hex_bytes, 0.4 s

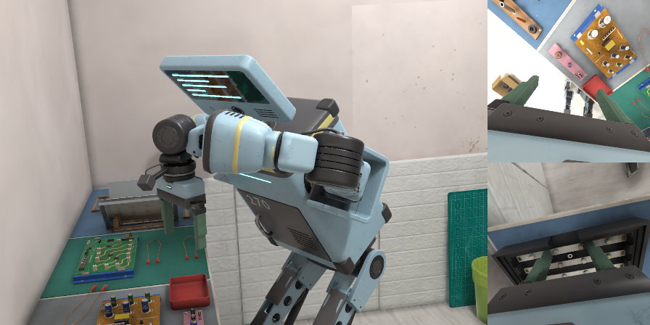R -305 609 2111, -1 100 0, 18 0 -98, 67. L -143 390 994, 0 100 0, -62 0 79, 110. Base. Camera 1411, -1 24 97, 100 6 0

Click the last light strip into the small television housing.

7FD8016DA80080080063A800800800800800800000800800800
